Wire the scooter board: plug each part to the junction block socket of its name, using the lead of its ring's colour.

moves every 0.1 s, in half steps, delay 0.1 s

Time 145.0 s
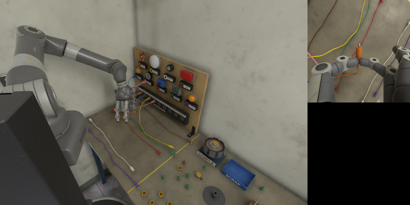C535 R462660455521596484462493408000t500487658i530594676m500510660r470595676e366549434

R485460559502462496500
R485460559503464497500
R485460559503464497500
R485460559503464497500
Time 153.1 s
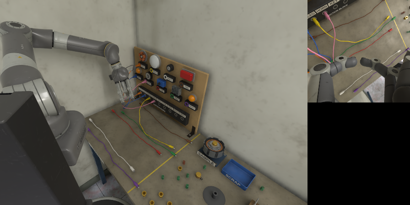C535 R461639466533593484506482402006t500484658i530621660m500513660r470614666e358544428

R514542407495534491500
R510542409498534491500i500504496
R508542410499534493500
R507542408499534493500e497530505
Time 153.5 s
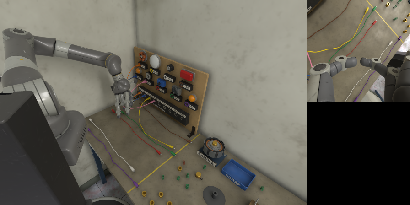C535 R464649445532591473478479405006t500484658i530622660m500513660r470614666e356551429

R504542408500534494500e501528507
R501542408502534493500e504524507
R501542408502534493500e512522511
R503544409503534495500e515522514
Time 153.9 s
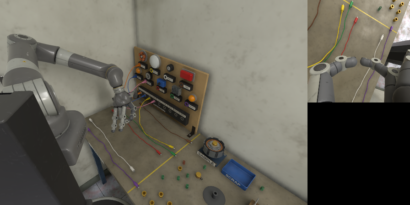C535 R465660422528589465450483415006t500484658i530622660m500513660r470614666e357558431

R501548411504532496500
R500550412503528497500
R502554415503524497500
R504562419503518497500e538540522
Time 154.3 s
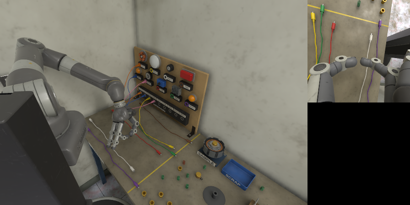C535 R466669405523589462433486427006t500484658i530622660m500513660r470614666e362561434

R503568425504512499500e540550521
R502568439504508499500
R503568458
R500556476
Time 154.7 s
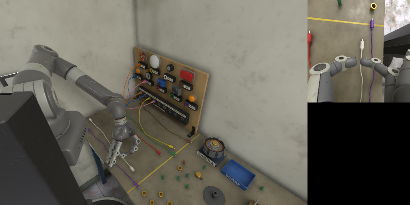C535 R466684388521590462425490435006t500484658i530622660m500513660r470614666e371571439

R499540490
R500522497
hold
hold
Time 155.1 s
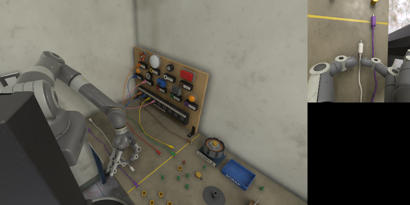C535 R467694385520590462425490435006t500484658i530622660m500513660r470614666e374578440

hold
hold
R499500496509502508500
R498500491519504515500e554490519
R499500490520504517500e568488520
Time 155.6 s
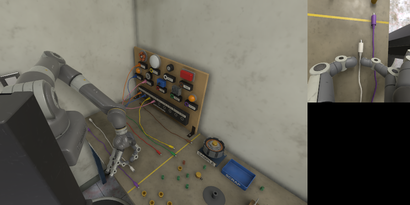C535 R466694385518592465425490435006t500484658i530622660m500513660r470614666e377577441

R501504492517502517500e571488520
R500512494512502511500
R502518496
R503518495
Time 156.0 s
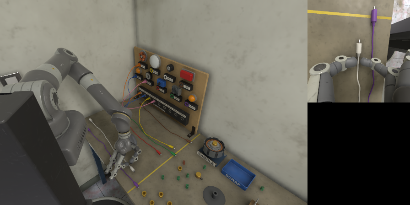C535 R466695383507597476424490435006t500484658i530622660m500513660r470614666e390576445

R505514493
R507508493
R509504492
hold
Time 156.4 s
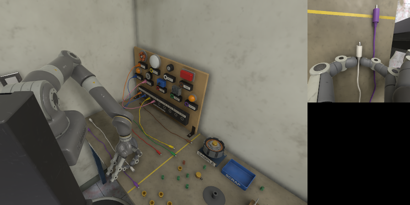C535 R467698382507597476424490436006t500484657i530622660m500513660r470614666e393579445

hold
hold
Rt500504501i500503497m500495500r500510491
hold
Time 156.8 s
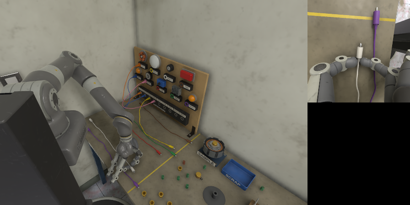C535 R468698381507597476424490435005t500485657i530622660m500513660r470615666e393580445

Rm500495500
R499502499t500500499i500503497m500497497r500507494
Rt500501498i500501499m500495496r500504497
Ri500499500r500501499
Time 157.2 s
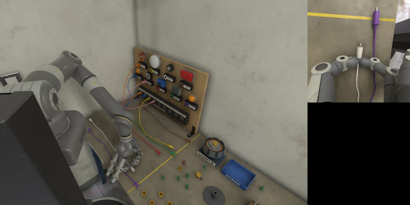C535 R468698381507597476424490436002t500486658i530620661m500511660r470620661e393580445

Rt500504499i500499501m500494498r500499501
Rr500497502
Ri500501499r500496503
Rt500504498r500497502
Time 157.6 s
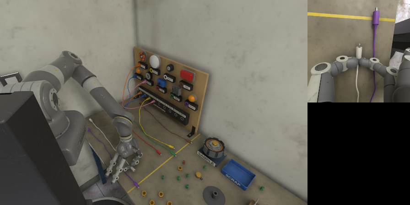C535 R468698381507597476424490436000t500487658i530618663m500510660r470619662e393580445

Ri500498501m500494497r500494504
R496496496i500496503m500493496r500493505
R485484489t500505497i500493505m500492496r500492505
R478464496498498504500i500492505r500492505e477474499
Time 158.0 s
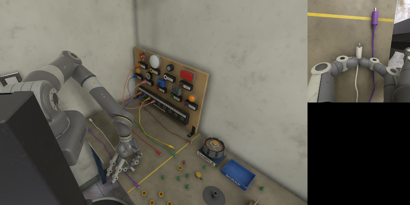C535 R467697381507597476424490436000t500487658i530615665m500510660r470612667e393579445

R474446513494496508500t500504498i500492505m500494497r500492505
R483446541491494511500i500492505r500492505
R503458572488492513500t500504497i500492505r500492505
R521468591487486512500t500505497i500492505m500492496r500493503e490472495
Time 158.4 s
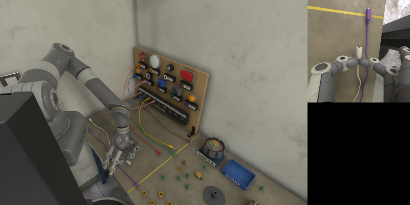C535 R463686389501596471428480433000t500487658i530604672m500510660r470602673e387567444

R534476593491478511500t500506496i500494503m500491495r500495502e490492498
R535484584497470508500m500490494r500497501e497496500
R532490573502466506500t500507496i500498501m500489494r500497501e500494500
R529492563510466505500i500497501e497494500
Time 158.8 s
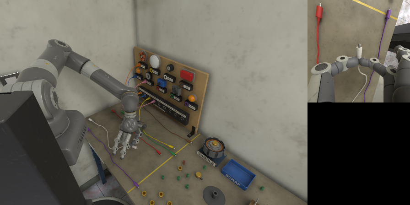C535 R470682407501595467446473420000t500487658i530598675m500510660r470597675e386565444

R526492557512466505500i500497501
R522492555514466504500
R519494552515468502500
R517494549518468503500
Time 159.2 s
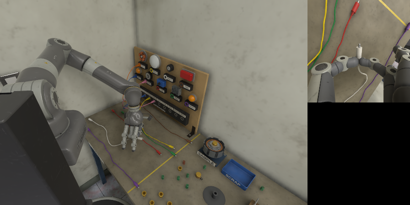C535 R474680418505597476466479408000t500487658i530595676m500510660r470595676e386564444

R514494549521470503500
R510494547521472503500
R504494544523472501500e507488499
R502494541523472501500
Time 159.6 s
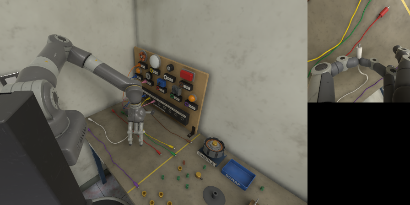C535 R477679431506600495492495400000t500487658i530595676m500510660r470595676e388560444

R499494541524472500500
R496496538527474500500
R494496535527474500500
R492494534526474499500
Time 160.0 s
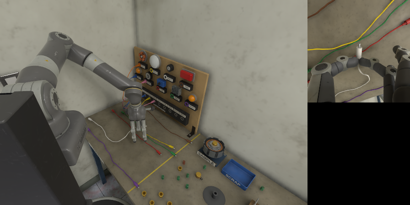C535 R476678440505599515513514402000t500487658i530595676m500510660r470595676e391557444

R491496535526476499500
R489496533526476499500
R489496533526474499500
R489498533527474500500
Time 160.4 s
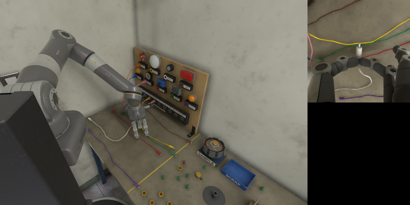C535 R474677448502594534531532411000t500487658i530595676m500510660r470595676e394555444

R491498532527474500500
R494496535524474500500
R496496538524472500500e539510505
R508500552521474500500
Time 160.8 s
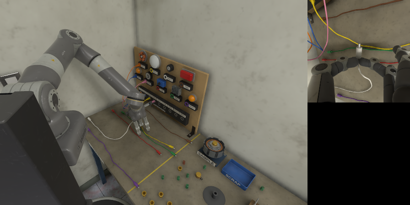C535 R472676455494587549546545424000t500487658i530595676m500510660r470595676e401555445

R526504565518480500500
R546506574513488499500
R565508571
R570508564
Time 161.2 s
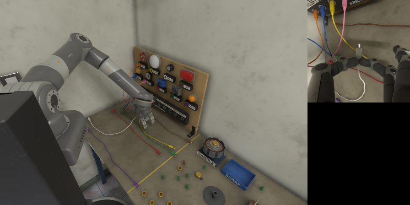C535 R480677470488581557556553437000t500487658i530595676m500510660r470595676e410559446

R566508556500500500500
R553506544
R538504531
R522502518
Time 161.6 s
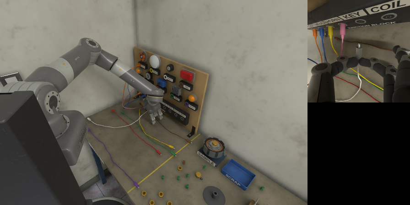C535 R492679482487581557556554437000t500487658i530595676m500510660r470595676e420565446

R508502506i500499500m500491496
R501500501t500506496m500493496
Rt500504497m500496498
Ri500501500r500501500
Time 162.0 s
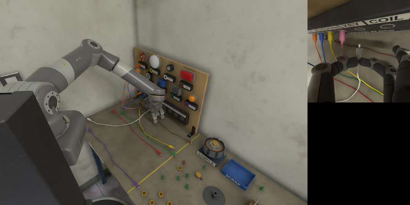C535 R494679483488581557556553437000t500487658i530594676m500510661r470595676e422566446

Ri500502499r500502500
R505500506i500502499r500502499
R517500519499500499500
R525500526
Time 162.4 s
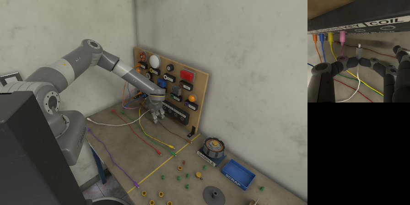C535 R496679485488581557556553437000t500487658i530596675m500510661r470596675e423567446

R523500523
R516500512501502499500
R511498506
R504498504
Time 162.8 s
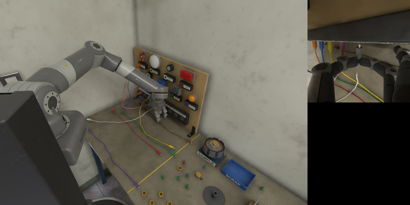C535 R500679489489581557556553436000t500487658i530596675m500510661r470597675e425568445

R503500503
R503498500
R504496499501502499500
R504492499503502497500m500495498
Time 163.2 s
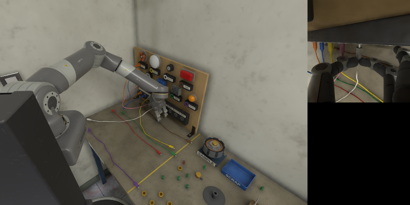C535 R500679489489581558556553436000t500487658i530596675m500510661r470597675e426568445

R504492496503502497500t500505497i500499501m500493497r500499501
R506490495502502496500t500506496m500492496
R507490496502504496500m500491495r500498501
R510490499503504497500t500507495m500490494
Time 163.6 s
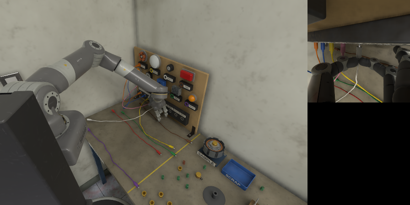C535 R501677488492580559557552437000t500487658i530596676m500510661r470596676e425567445

R511494504t500507496i500499500m500487492
R514496507
R515498508
R518496508
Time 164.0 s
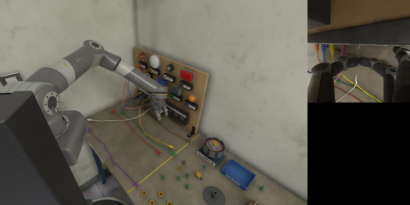C535 R501677489492580560556553436000t500487658i530595676m500510661r470595676e425567445

R519496510
R521496511
R522496513
R523496514
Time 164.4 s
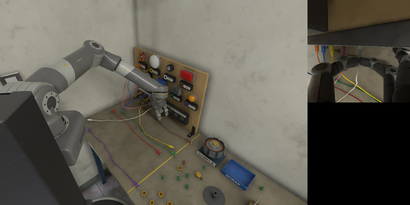C535 R502677489493580559555553435000t500487658i530595676m500510661r470595676e425567445

hold
hold
R514496507t500506496i500502499m500489493r500503499
R507496499t500502498i500512495m500495496r500514493
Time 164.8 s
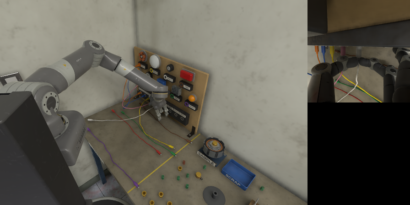C535 R502677489493580559554553435000t500487658i530595676m500510661r470595676e425567445

R491490484t500497500i500524486m500503499r500519489
R475480466t500495500i500526484m500506499r500521487
R457474445497504500500i500520485m500506500r500518487
R449474436493516501500r500513490e432466504
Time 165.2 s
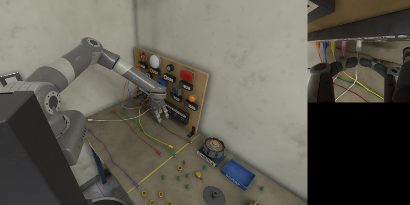C535 R499674484494580560555553435006t500484658i530618663m500513660r470615665e423564446

R454478439489524499500e422472502
R467484444486530496500t500501500m500499500e424474498
R479488446483532496500t500504499i500502498m500496498r500499501e429480496
R488490450483532496500t500502500i500503497m500498500r500501499e431488494
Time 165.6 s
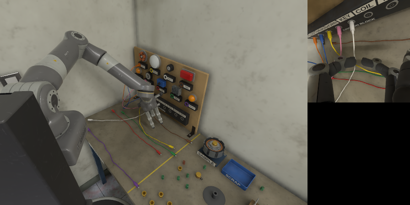C535 R491670470506585553541546421010t500482658i530621660m500515660r470624657e407557446

R493494450483534496500t500503499i500503498m500497498r500499501
R496496450482534497500t500499501i500504496m500501501r500501499
R500498449482532497500t500502499i500503497m500497499r500498501
R506502449482532497500t500500501i500503498m500501501r500501499
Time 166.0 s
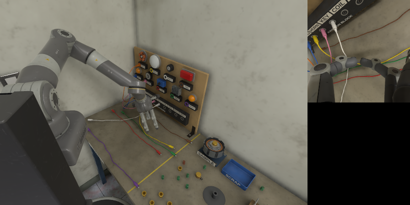C535 R490668459520590538521534408006t500485657i530623659m500513659r470624658e394554444

R512502450482532497500m500500501r500501499
R514502450482532497500
R516506451482532497500
R517508453480534496500
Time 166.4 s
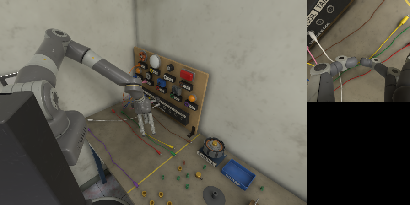C535 R492669447528594520498522402006t500485658i530624657m500513660r470625657e388554443

R516508454480534496500e490514501
R516506454482532497500e497518503
R517508453483532496500
R517510453485534498500
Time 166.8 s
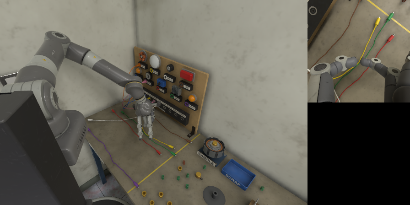C535 R496671436533594499474509404006t500485658i530624658m500513660r470625657e387556443

R516510454485534498500
R516512454485534498500
R516516454486534499500
R516520454487534501500
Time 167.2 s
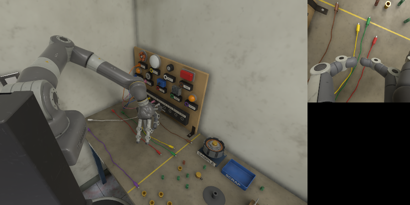C535 R500674424531592478447498415006t500485658i530624658m500513660r470625657e392563445

R517532453489534502500
R517544453489532502500
R514560461493526501500e538558504
R509568474497516500500
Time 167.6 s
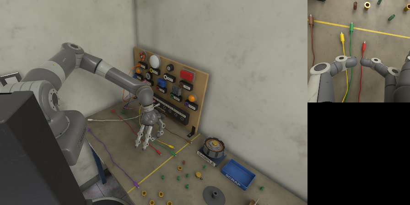C535 R503681415524591465430491429006t500485658i530624658m500513660r470625657e399570446

R504558483499506499500
R502540496
R500520500
R500506500
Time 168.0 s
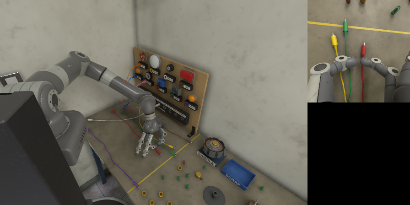C535 R504693412523590463427491433006t500485658i530624658m500513660r470625657e404580446

hold
hold
R496500496508504509500
R489502491517508517500
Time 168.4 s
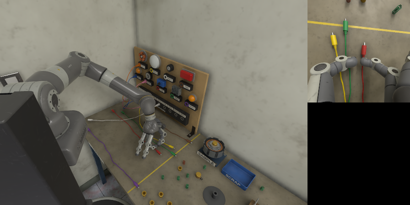C535 R504693412522591464427491433006t500485658i530624658m500513660r470625657e404580446

R489502488520508520500
R489504491519506518500
R495512494511504512500
R499520496504502504500
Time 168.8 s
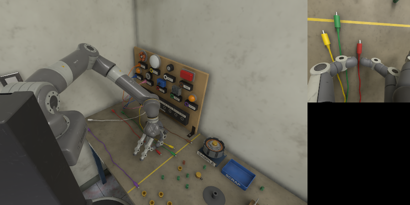C535 R502695410507597476424490436006t500485658i530624658m500513660r470625657e418571446

R503520497
R506514495
R508508491
R508504491
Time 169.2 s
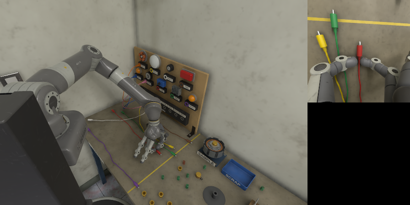C535 R502698409507597476424490436005t500485658i530624658m500513660r470625657e420573446

Rt500499500
hold
hold
Rt500504501m500495500
hold
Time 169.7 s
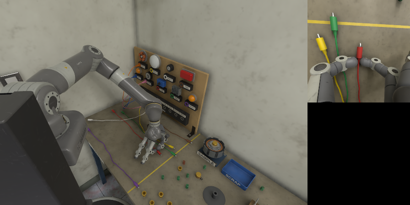C535 R503698408507597477424490436005t500485657i530624658m500513660r470625657e421573446

Rm500495500
Rt500500499m500497498r500499501
Rt500501498i500498502m500495496r500495504
Ri500496503r500493506
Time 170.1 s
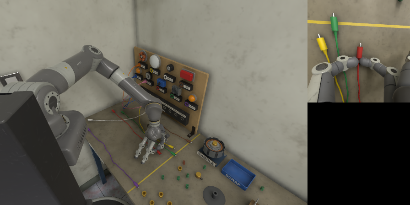C535 R503698408507597477424490436002t500487658i530624658m500512661r470625657e421573446

Rt500504499i500496504m500494497r500493506
Ri500496503r500493505
Rt500504499i500495504r500494505
Rt500504498i500494504m500494497r500494504
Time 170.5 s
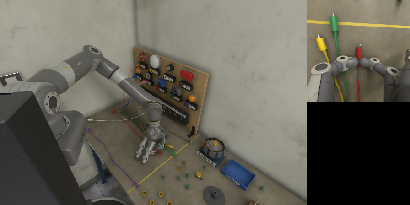C535 R503698408507597477424490436000t500487658i530619661m500510660r470617663e421573446

Ri500494505m500493497r500494504
R502492496i500494504r500496502
R506476489t500505497i500494504m500492496r500495503
R512452484i500497502r500493504
